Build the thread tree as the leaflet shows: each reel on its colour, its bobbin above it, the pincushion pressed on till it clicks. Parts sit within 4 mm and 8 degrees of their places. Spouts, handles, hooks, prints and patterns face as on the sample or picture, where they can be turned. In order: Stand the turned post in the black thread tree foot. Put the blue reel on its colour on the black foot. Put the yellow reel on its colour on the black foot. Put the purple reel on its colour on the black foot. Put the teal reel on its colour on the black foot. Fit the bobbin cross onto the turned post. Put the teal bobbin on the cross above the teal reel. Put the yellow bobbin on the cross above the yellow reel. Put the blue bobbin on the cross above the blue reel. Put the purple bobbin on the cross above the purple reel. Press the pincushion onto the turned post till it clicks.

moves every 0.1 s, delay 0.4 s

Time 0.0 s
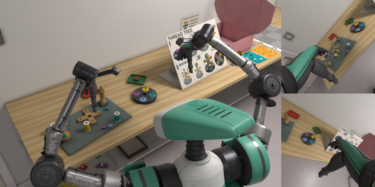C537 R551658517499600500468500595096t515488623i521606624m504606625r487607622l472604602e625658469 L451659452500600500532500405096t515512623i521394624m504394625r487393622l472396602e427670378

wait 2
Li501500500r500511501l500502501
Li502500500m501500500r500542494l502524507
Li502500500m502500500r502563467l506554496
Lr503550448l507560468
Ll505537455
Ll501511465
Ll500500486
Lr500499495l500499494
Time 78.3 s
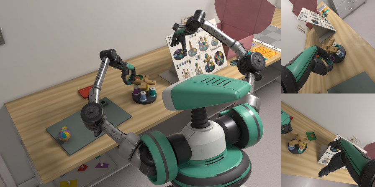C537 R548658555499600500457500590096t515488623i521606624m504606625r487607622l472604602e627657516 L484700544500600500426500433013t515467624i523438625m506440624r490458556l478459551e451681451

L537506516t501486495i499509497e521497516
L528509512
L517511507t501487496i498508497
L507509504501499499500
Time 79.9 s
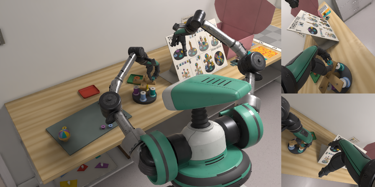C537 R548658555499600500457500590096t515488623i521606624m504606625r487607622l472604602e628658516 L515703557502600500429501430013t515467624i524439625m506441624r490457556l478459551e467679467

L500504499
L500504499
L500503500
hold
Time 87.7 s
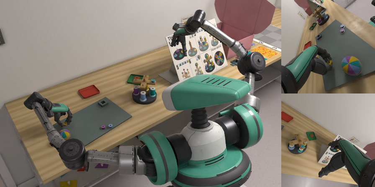C537 R548658554499600500457500590096t515488623i521606624m504606625r487607622l472604602e627658516 L404725491500600500429500430013t515466624i524437625m506439624r490460561l479460555e436694415

L541481532500498500500
L542484532500498500500t501490497r499499499l500499499
L543486533500498500500t501491497i499506498m500503498e506492519
L542488533501498500500r499499499e507491520
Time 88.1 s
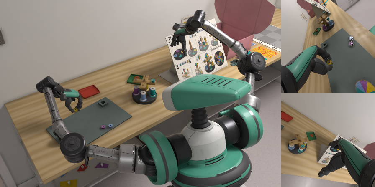C537 R548658555499600500457500590096t515488623i521606624m504606625r487607622l472604602e627658516 L418712502500600500431500428013t515466624i524437626m506439624r491460558l479460553e436690419

L542489533501498500500t501492498m500503499r500498499e508492523
L543491533t501491497e510493526
L543493533500498500500t501489497i499507498m500504499e512492529
L543491534e515491529
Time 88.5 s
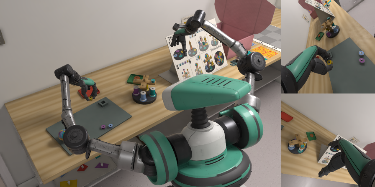C537 R548658555499600500457500590096t515488623i521606624m504606625r487607622l472604602e627658516 L436704516500600499433499426013t515466624i524437625m506439625r490459557l478458551e438687427

L544493533501498500500e517491530
L544496533501498500500t502487496i499508498m499505498e518494528
L543496533501498500500t502486496m499506498e521492529
L543498534500498500500i498508497e525495530
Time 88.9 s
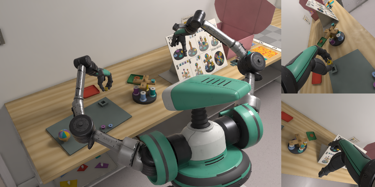C537 R548658555499600500457500590096t515488623i521606624m504606625r487607622l472604602e627658516 L454701531500600499435499424014t515466624i524437625m506439625r490457556l478458551e443683438

L544496534501498500500e528493529
L544501533501498500500t501489497i498507498e531495531
L543502533500498500500t500490497m501505498e535496528
L541504532500498500500m501504498e538496527
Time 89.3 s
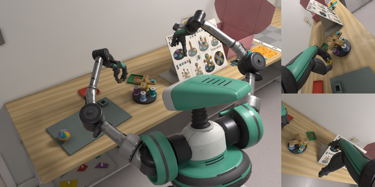C537 R548658555499600500457500590096t515488623i521606624m504606625r487607622l472604602e627658516 L473699546499600500437499422013t515466624i525437625m506439625r490457556l478458551e451680451

L537507529501498500500t500491497i499507498
L529508523i499505498
L519510514501499500500t500492498m500503499
L509508507
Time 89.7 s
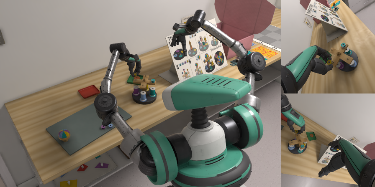C537 R548658554499600500457500590096t515488623i521606624m504606625r487607622l472604602e627658516 L492698560500600500439500421013t516466624i524437625m505440625r490457556l478458551e465677465

Lt500490497i499506498m500504498
hold
hold
L500500500t500489497
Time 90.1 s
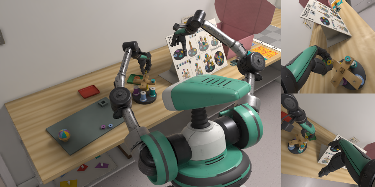C537 R548658555499600500457500590096t515488623i521606624m504606625r487607622l472604602e627658516 L504702570500600500441500419013t516466624i524437625m506439625r490457556l478458551e478677473

L500502500500500499500i498507498m500505498
L500503500
L499504500500500499500
L499503500
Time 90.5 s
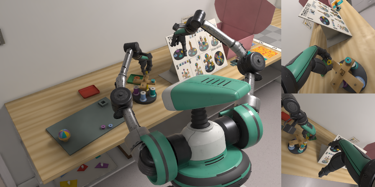C537 R548658555499600500457500590096t515488623i521606624m504606625r487607622l472604602e627658516 L505703571500600501441500419013t516466624i524438625m506439624r490457556l478458551e478678474

L500503500
L500504499
L500505499t499490497i499506499m500504499
L500504500
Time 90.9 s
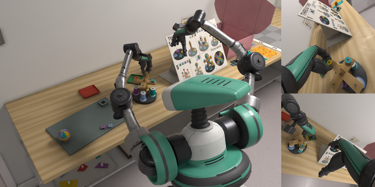C537 R548658555499600500457500590096t515488623i521606624m504606625r487607622l472604602e627658516 L505704571501600500441501419013t516466624i524438625m506439624r490457556l478458551e478679474

L500504500
Lt500493498i499504499m500504498
L500501499t500496499i499502499m500503499r500500501
Lm500502499r500500502l500501501
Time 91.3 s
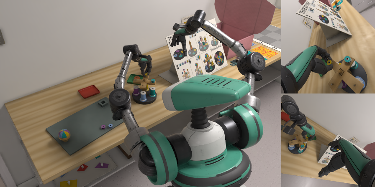C537 R548658555499600500457500590096t515488623i521606624m504606625r487607622l472604602e627658516 L505706571501600501441501419013t515466624i524438625m506439625r490457556l478458551e477680473

Lt501496499r500501502l501501502
Lr500501502
Lt500498500i500501500m500501500r500500501l500500501
Lt499500500i500501500r500499499l500500499
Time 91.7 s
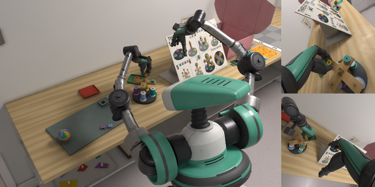C537 R548658555499600500457500590096t515488623i521606624m504606625r487607622l472604602e627658516 L505708571501600501441501419014t515467624i524438625m506439625r490457556l478458551e476681473

Lt499501500i500499500m500499500
Lt500501500i500498500m500498500l500499499
Lt500502500i500497500m500497500
Lt500503500i500497500m500497500
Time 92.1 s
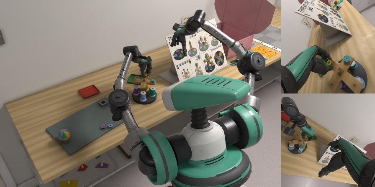C537 R548658555499600500457500590096t515488623i521606624m504606625r487607622l472604602e627658516 L505708571501600500441501419015t515468625i524438625m506438625r490458559l479459553e476681473

Lt500504500i500497500m500497500r500501501l500501501
Li500499500r500500503
Lr500502506l501502503
Lr500501504l501502504
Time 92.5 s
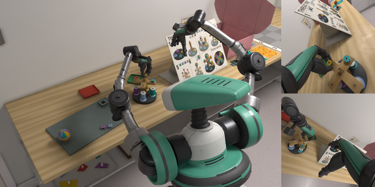C537 R548658555499600500457500590096t515488623i521606624m504606625r487607622l472604602e627658516 L505708571501600500441501419019t515469625i524436625m506436625r490457557l478459552e476681473

L500496500r499500503l501501505
L500490499r500500502l500500504
L497486493r500500502
L491485482500499500500l500500502
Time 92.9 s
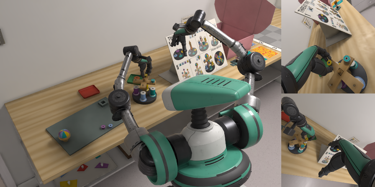C537 R548658555499600500457500590096t515488623i521606624m504606625r487607622l472604602e627658516 L505708571501600500441501419025t514473625i524433625m506433625r490458560l478460553e476681473

L482488471500498500500t501503499i500497500m500498500r500501501e464494476
L476493461500497500500r500501501e455496466
L474499456500497500500i500498500r500501501e454501460
L473503454500497500500m500499500e458505459
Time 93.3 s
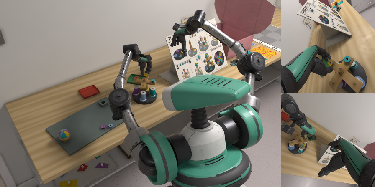C537 R548658555499600500457500590096t515488623i521606624m504606625r487607622l472604602e627658516 L504704570501600500441501419025t514473625i524434625m506433625r490459564l478461558e476679473

L473505454e463507456
L473507454499498499500e468508456
L474509454499497499500
L474511455499497500500
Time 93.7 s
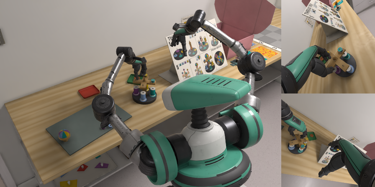C537 R548658554499600500457500590096t515488623i521606624m504606625r487607622l472604602e627658516 L495701555501600501444501417030t515476624i524431625m506431625r490460566l478461560e458678459

L473512456499497500500
L473513455499498500500
L474515455499498500500
L475517456499498500500e492511450
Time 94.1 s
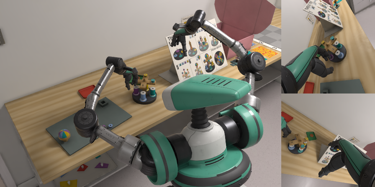C537 R548658555499600500457500590096t515488623i521606624m504606625r487607622l472604602e627658516 L484704536501600502447502415030t515476624i524431625m506431625r490460566l478461560e444682440

L475520458499497500500e496511450
L475523460499497500500e500511452
L478526464499498500500
L483528471499498500500
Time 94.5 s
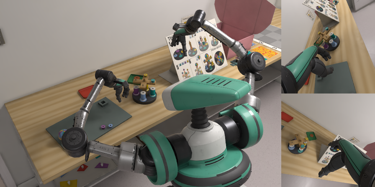C537 R548658555499600500457500590096t515488623i521606624m504606625r487607622l472604602e627658516 L473710517501600502451502413030t515476624i524431625m506431625r490460566l478461560e437687419

L489526480
L494520489499499501500
L497513495
hold
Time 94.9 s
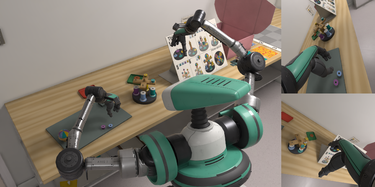C537 R548658554499600500457500590096t515488623i521606624m504606625r487607622l472604602e627658516 L463719499501600501454502411030t515476624i524431625m506431625r490460566l478461560e436692398

hold
hold
L500501500
L500503499
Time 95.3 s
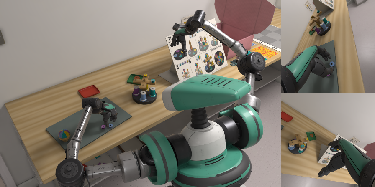C537 R548658555499600500457500590096t515488623i521606624m504606625r487607622l472604602e627658516 L459729493500600500456500410030t515476624i524431625m506431625r490460566l478461560e438695391

L500505499500500499500
L500505500
L499505500
L500505500
L500505500
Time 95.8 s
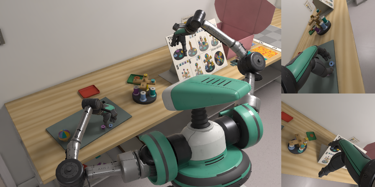C537 R548658555499600500457500590096t515488623i521606624m504606625r487607622l472604602e627658516 L459729493500600500456500410030t515476624i524431625m506431625r490460566l478461560e438695390

L500505500
L500503499
hold
L501500500
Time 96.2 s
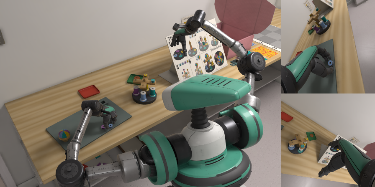C537 R548658555499600500457500590096t515488623i521606624m504606625r487607622l472604602e627658516 L459732493501600500456501410030t515476624i524431625m506431625r490460566l478461560e438695390

hold
hold
hold
Lt500498501i500503500m500503500
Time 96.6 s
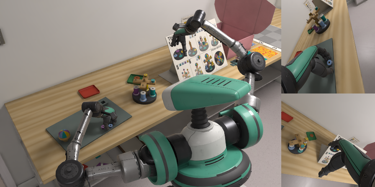C537 R548658555499600500457500590096t515488623i521606624m504606625r487607622l472604602e627658516 L459733493501600500456501410030t515476624i524431625m506431625r490460566l478461560e438696390

Lt500493501i500505500m500505500
Lt500496500i500505500m500505500
Lt500494500i500505500m500505500
Lt500496499i500501500m500501500
Lt501486496i499506498m500506497r500500498l500500498
Lt502476491i498511496m500511495r500500497l501500497
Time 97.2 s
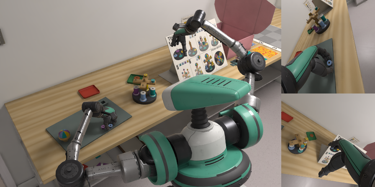C537 R548658555499600500457500590096t515488623i521606624m504606625r487607622l472604602e627658516 L459733493501600500456501410026t515474625i524433625m506433625r490460566l478461560e438696390

Lt502477491i498512496m500512495r500500497
L500498500t502477491i498513496m499512495r500500497l501499497
L500491500r500500497
L501482501500501500500t502479492m500511495r500500497l500500498
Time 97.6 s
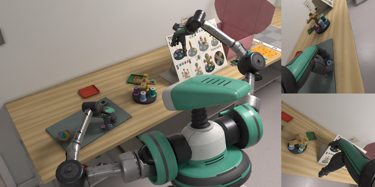C537 R548658555499600500457500590096t515488623i521606624m504606625r487607622l472604602e627658516 L459733493501600500456501410015t515467624i524437625m506437625r490460565l478461559e438696390

L504470505501504500500t501482493i497512496m501509496r500500497l500500498
L508461510500506500500t501484494i497510496m500508497l500500498
L515456518500508500500t500486495i498508497m500507497r500499498l500499498
L521457526500508500500t500488496m500506497r500499498l500499498e496483542
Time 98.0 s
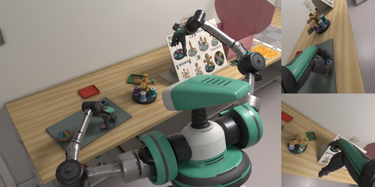C537 R548658555499600500457500590096t515488623i521606624m504606625r487607622l472604602e627658516 L459732493501600500456501410011t516464623i524438625m505439624r490460561l479460555e438695390

L525462532500508500500
L528468536500508501500t500489496m500507497r499499499l500499499
L531476539500508500500t501488496l500499499
L532480541501508500500t501487496r500498499e511484551
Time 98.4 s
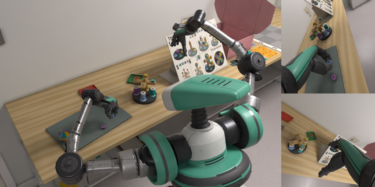C537 R548658554499600500457500590096t515488623i521606624m504606625r487607622l472604602e627658516 L463717498501600501449501414012t516465623i524438625m505439625r490460558l479460553e436692399

L532484542501508500500t501486495i498509497m500508496e515486549
L533487542501508500500t501485495m500508497e519488548
L534491542501508500500e523490547
L534497542501507500500r499499500e527491547
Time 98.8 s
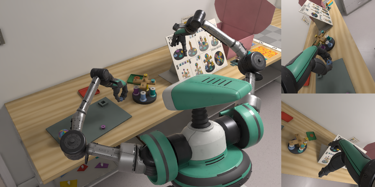C537 R548658554499600500457500590096t515488623i521606624m504606625r487607622l472604602e628657515 L474703513501600500439500421012t515465623i524439625m506438625r490459557l478459551e437685421

L531504540501507500500
L526508534501506500500
L517511523501505500500
L509511512501503500500t502487496i498508498
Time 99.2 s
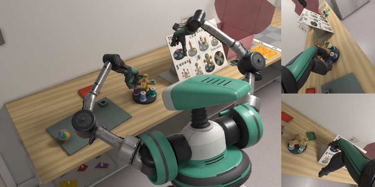C537 R548658555499600500457500590096t515488623i521606624m504606625r487607622l472604602e627657516 L488697532501600500430501429012t515465623i524439625m505438625r490457556l478458551e445679442

L503507504
L501502501
hold
Lt500488496i498508497m501506497
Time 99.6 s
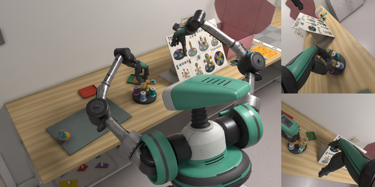C537 R548658555499600500457500590096t515488623i521606624m504606625r487607622l472604602e627658516 L500700546501600500423501436012t515465623i524439625m505439625r490457556l478458551e456679457

L500500499t500489497i498507498m501505498
L500502499t500490497
L500503499500500499500i499506498
L500504499m500505498
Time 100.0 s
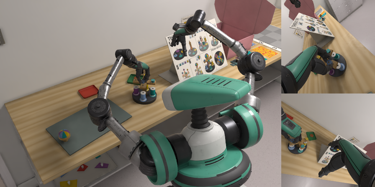C537 R548658554499600500457500590096t515488623i521606624m504606625r487607622l472604602e627658516 L500702547501600501423501437012t516466624i524438625m505439625r490457556l478458551e457680458

L500505499t500490497
L500505499i499505498
L500505500
L500505500
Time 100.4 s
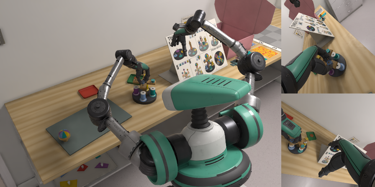C537 R548658555499600500457500590096t515488623i521606624m504606625r487607622l472604602e627658516 L501703547501600501423502436013t515467624i523439625m506439625r490457556l478458551e456681458

L500505500
L500505499t501489496i499506498
L500504499
Lm500506497
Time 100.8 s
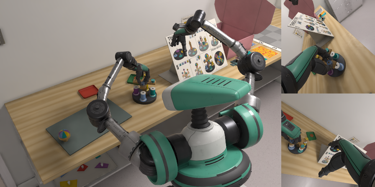C537 R548658555499600500457500590096t515488623i521606624m504606625r487607622l472604602e627658516 L501705547501600501423502436013t515466624i524439625m506439625r490457556l478458551e455682458

L501500500t501487496i498507498m500507497
L501500500t501485496i498508498
Lt502484495m500508497
Li498509497
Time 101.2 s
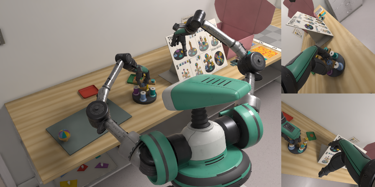C537 R548658555499600500457500590096t515488623i521606624m504606625r487607622l472604602e627658516 L500708547501600501423502436012t515466624i524439625m506439625r490457556l478458551e455683457

Lt501488496i498507498m500507497
Lt500495499i499503499m500503499
Lt500501500i500499500m500499500
Lt500501500i500499500
